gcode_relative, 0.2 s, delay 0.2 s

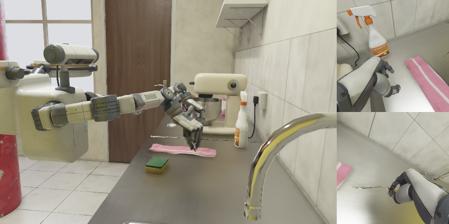R 585 -68 1002, 8 2 -100, 95 -29 8, 0, tips 15 41 123, 17 53 124, 7 45 63, -10 43 56, -22 42 51. L 581 268 1008, -6 -44 -90, -99 11 2, 24, tips 15 -19 124, 15 -74 125, 6 -43 74, -10 -40 66, -21 -39 60. Camera 610 -1075 1333, -12 97 -19, 99 13 2

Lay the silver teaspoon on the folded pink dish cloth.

T1 G91 G1 X-5.6 Y22.8 Z0.9 A-0.2 B-0.7 C7.9 S0.0
T2 G91 G1 X0.0 Y0.0 Z0.0 A0.0 B0.0 C0.0 S24.6
